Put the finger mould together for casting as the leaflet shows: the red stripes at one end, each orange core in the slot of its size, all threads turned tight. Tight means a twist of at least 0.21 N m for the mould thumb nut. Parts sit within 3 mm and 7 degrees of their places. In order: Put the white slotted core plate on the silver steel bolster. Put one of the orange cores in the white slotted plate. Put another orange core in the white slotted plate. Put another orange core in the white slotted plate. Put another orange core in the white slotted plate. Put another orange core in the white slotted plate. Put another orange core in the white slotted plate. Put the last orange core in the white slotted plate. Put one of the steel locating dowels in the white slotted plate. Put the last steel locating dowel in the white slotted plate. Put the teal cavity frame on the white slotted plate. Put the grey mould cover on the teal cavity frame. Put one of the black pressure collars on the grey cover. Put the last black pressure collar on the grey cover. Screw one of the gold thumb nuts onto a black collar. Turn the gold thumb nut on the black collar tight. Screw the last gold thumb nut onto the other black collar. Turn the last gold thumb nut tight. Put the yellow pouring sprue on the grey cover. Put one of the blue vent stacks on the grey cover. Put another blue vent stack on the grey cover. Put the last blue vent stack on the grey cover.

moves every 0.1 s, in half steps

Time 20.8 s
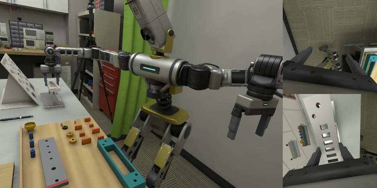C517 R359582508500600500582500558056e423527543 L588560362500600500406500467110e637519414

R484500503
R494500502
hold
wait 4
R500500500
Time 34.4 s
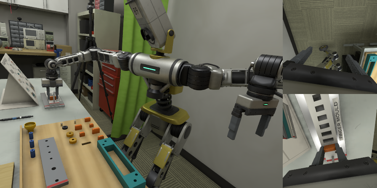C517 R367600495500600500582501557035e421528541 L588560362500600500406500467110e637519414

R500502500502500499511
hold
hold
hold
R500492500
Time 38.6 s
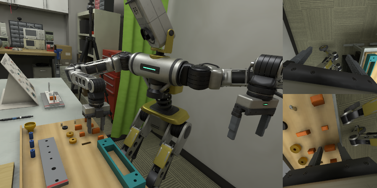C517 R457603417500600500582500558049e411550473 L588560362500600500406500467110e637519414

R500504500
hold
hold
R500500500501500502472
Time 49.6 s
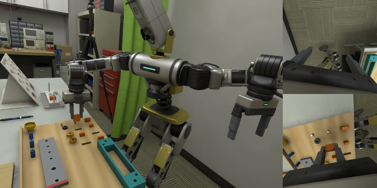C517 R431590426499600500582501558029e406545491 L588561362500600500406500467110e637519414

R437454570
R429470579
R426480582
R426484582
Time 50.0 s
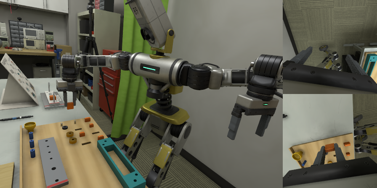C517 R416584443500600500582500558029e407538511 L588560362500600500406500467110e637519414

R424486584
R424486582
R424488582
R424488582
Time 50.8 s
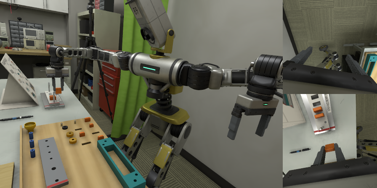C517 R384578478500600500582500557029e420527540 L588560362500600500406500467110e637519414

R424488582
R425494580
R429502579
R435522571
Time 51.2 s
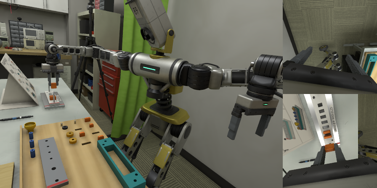C517 R368578495500600499582500557029e423525543 L588560362500600500406500467110e637519414

R444544560
R460562543
R477570528
R489564513
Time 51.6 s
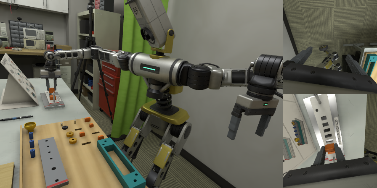C517 R361591504500600500582500558029e422526542 L588560362500600500406500467110e637519414

R495548504
R498524501
hold
R502500499
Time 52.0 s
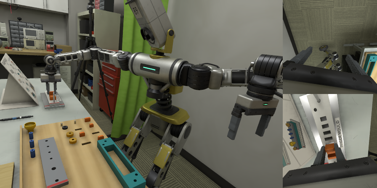C517 R361595504500600500582500557029e421527541 L588560362500600500406500467110e637519414

hold
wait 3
R500502500
R500506500
R500510500
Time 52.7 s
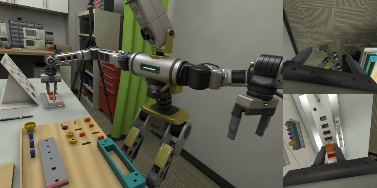C517 R361596504500600500582500557029e421527541 L588560362500600500406500467110e637519414

R498512501
R498510501
R500510500
R500510500
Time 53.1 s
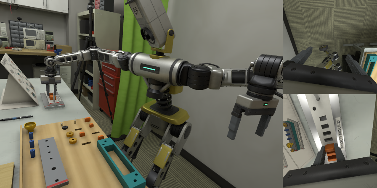C517 R361598504500600500582500558029e421527541 L588560362500600500406500467110e637519414

R500510500
R500510500
R500510500
R500508500
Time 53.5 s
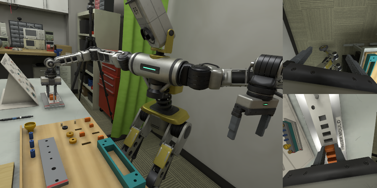C517 R361600504500600500582500557029e421527540 L588560362500600500406500467110e637519414

hold
hold
R500502500500500500511
hold
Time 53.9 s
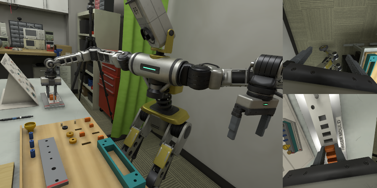C517 R361601504500600500582500557039e420528540 L588560362500600500406500467110e637519414

hold
hold
R500496500
R500482500
R500464500
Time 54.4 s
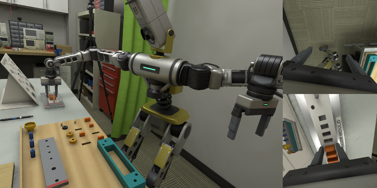C517 R361599504500600500582500558040e421527541 L588560362500600500406500467110e637519414

R505442496
R514428490
R536426473
R556438457500500500503e514494519
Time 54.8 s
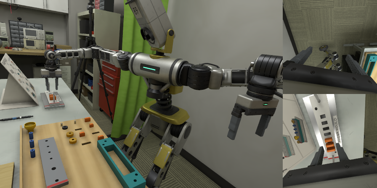C517 R364586501499600500582501557040e423525543 L588560362500600500406500467110e637519414

R573462443
R580486437
R583504434
R585512434
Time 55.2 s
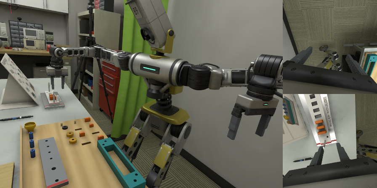C517 R380581488499600500582501557043e425524545 L588560362500600500406500467110e637519414

R585514434
R585514434
R585514434499500498500
R585514434
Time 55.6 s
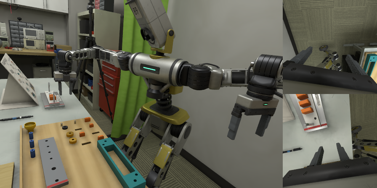C517 R398584474499600500582501557043e422526543 L588560362500600500406500467110e637519414

R583514434
R584516436
R584516436
R583514434e461530430
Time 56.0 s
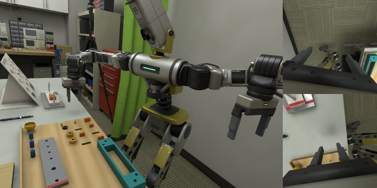C517 R416587461499600500582500557043e415532533 L588560362500600500406500467110e637519414

R582514437
R578518438
R572526446
R563530453
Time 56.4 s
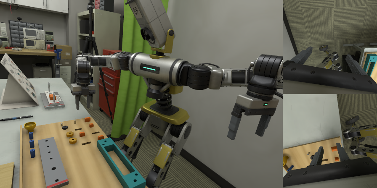C517 R433591448500600500582500558043e408539515 L588560362500600500406500467110e637519414

R542532467
R524530481
R508518493
hold
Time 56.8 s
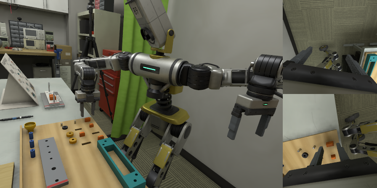C517 R439597443500600500582500557043e407544507 L588560362500600500406500467110e637519414

hold
R500500500
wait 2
R500514500
R500526500
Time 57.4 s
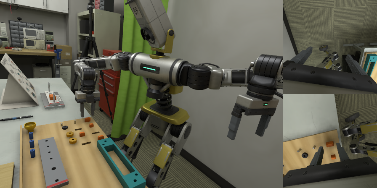C517 R439598443500600500582500557043e407545507 L588560362500600500406500467110e637519414

R500530500
R500528500
R500520500
R500510500
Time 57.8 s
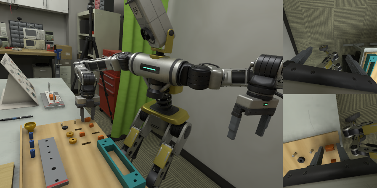C517 R439603443500600500582500557043e408547508 L588560362500600500406500467110e637519414

R500502500500502500500
hold
R500500500
R500500500500500500472
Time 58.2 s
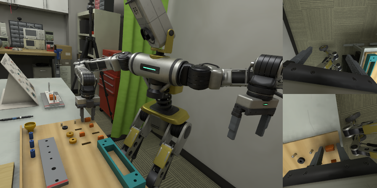C517 R439604443500600500582500557043e408547508 L588560362500600500406500467110e637519414

hold
hold
hold
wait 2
R500482500
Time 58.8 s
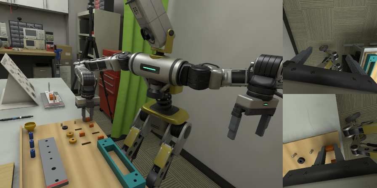C517 R439604443500600500582500557026e408547508 L588560362500600500406500467110e637519414

R496462501
R483440513
R465430529
R442438546
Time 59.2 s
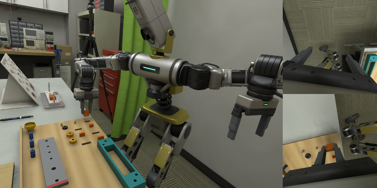C517 R435592446500600500582500557026e408541512 L588560362500600500406500467110e637519414

R425456559
R417474566
R414484569
R412490571
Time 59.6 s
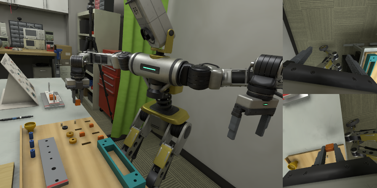C517 R419586459500600500582500557026e414532531 L588560362500600500406500467110e637519414

R410492572
R412492571
R412492569
R412492569
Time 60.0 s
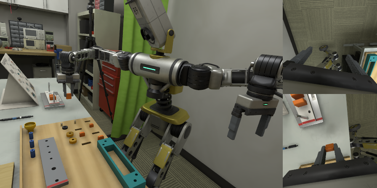C517 R400584474500600500582500557026e423525543 L588560362500600500406500467110e637519414

R412490569
R412490571
R412492571e504502505
R414494569
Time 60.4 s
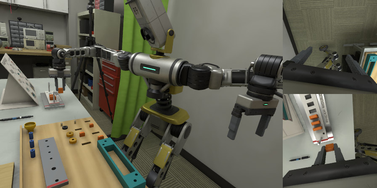C517 R381582490500600500582500557026e426523546 L588560362500600500406500467110e637519414

R415496566
R419508565
R425522559
R441544546
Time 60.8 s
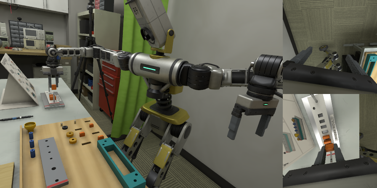C517 R364583504501600500582500557026e424525544 L588560362500600500406500467110e637519414

R456560534
R474558518
R490546507
R498526501
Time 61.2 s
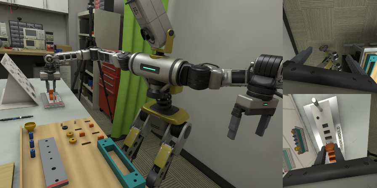C517 R358595509500600500582500557026e421527541 L588560362500600500406500467110e637519414

hold
hold
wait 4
R500502500
R500504500
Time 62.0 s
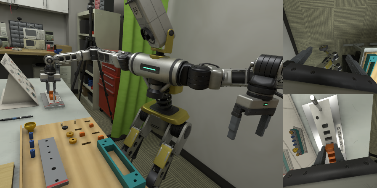C517 R358596508500600500582500557026e421527541 L588560362500600500406500467110e637519414

R500508500
R500510500
R500512500
R500510500
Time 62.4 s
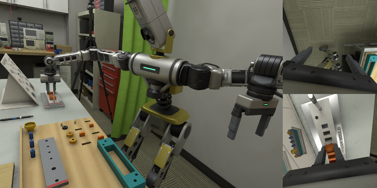C517 R358598508500600500582500557026e421528540 L588560362500600500406500467110e637519414

R500510500
R500510500
R499510498
R499510498
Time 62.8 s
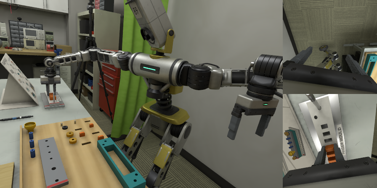C517 R358600508500600500582500557026e420528540 L588560362500600500406500467110e637519414

R500508500
hold
hold
R500500500499500498511
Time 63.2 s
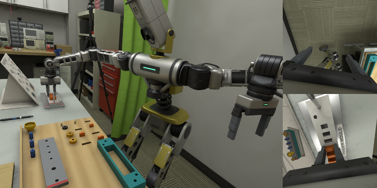C517 R357601508500600500582500557026e420528540 L588560362500600500406500467110e637519414

hold
R500498500
R500484500
R502464499
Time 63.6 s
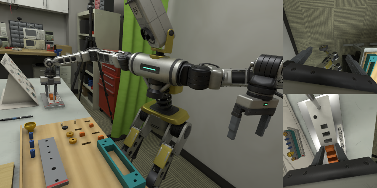C517 R358600508501600500582499557037e420528540 L588560362500600500406500467110e637519414

R505440494
R513426486
R532426468
R554436449500498500503
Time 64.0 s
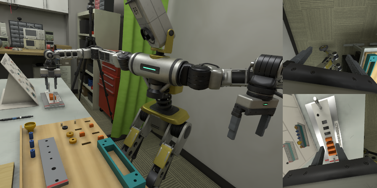C517 R361586505500600500582500557037e422525542 L588560362500600500406500467110e637519414

R567462437
R575486428500500500500
R579504427
R578510425
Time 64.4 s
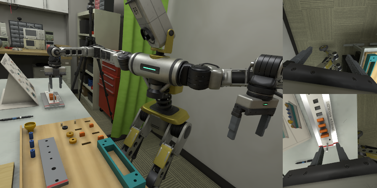C517 R376581491500600500582500557040e424524545 L588560362500600500406500467110e637519414

R578512425
R580514423
R578514425
R578512425
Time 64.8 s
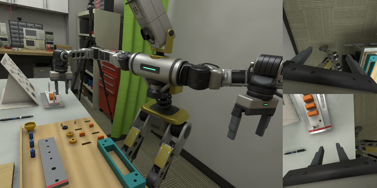C517 R393584474500600500582500557040e421526541 L588560362500600500406500467110e637519414

R578512425
R578512425
R578512425e463528438
R578512425e464526427
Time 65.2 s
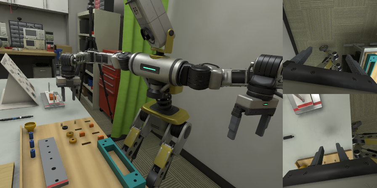C517 R410586459500600500582500557040e414532530 L588560362500600500406500467110e637519414

R578512425e466526418
R579514427e471534413
R578512425e475534405
R578512425
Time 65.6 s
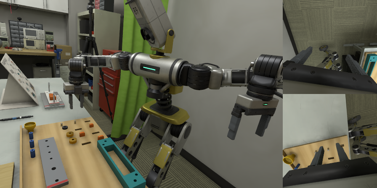C517 R426589443500600500582500557040e407539512 L588560362500600500406500467110e637519414

R578512425
R576512426
R576512426
R578512425
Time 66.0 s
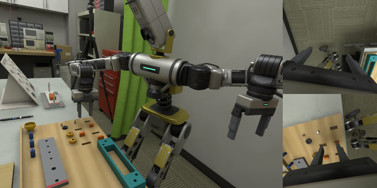C517 R443591427500600500582500557040e407546488 L588560362500600500406500467110e637519414

R577512428
R575514428
R570514434
R564516440
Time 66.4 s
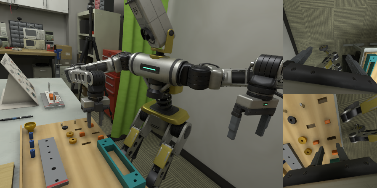C517 R459594411500600500582500557040e413550466 L588560362500600500406500467110e637519414

R547516455
R530518473
R513512488
hold
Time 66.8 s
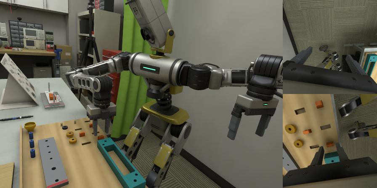C517 R466597405500600500582500557040e418552458 L588560362500600500406500467110e637519414

hold
hold
hold
R500512500
R500524500
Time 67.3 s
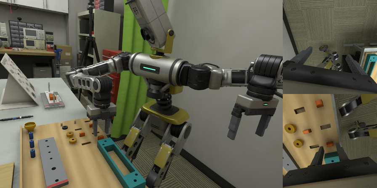C517 R466598404500600500582500557040e418553458 L588560362500600500406500467110e637519414

R500528500
R500526500
R500518500
R500510500
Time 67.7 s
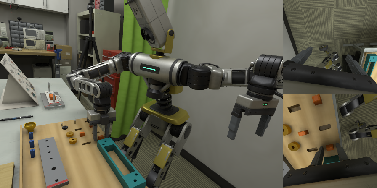C517 R466604405500600500582500557040e419555459 L588560362500600500406500467110e637519414

R500504500
hold
R500500500500498500472
hold
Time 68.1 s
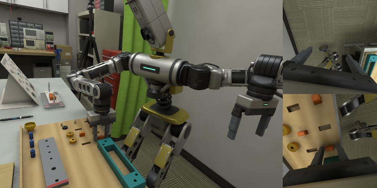C517 R466604405500600500582500558037e419555459 L588560362500600500406500467110e637519414

hold
hold
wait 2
R500482500
R497464503
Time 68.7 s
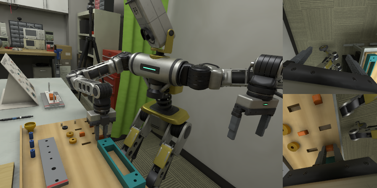C517 R466603404500600500582500558023e419555459 L588560362500600500406500467110e637519414

R479452521
R457448539
R440456559
R430470568
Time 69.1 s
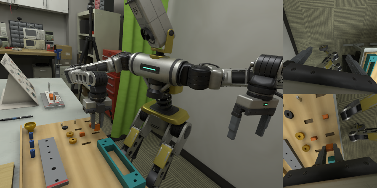C517 R458593412500600499581500558023e412549467 L588560362500600500406500467110e637519414

R424480574
R422486575
R422488575
R424488574
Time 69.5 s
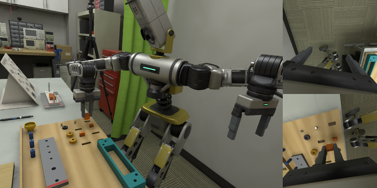C517 R442589428500600499582500558023e406545490 L588560362500600500406500467110e637519414

R424486574
R424486574
R422488575
R422488575
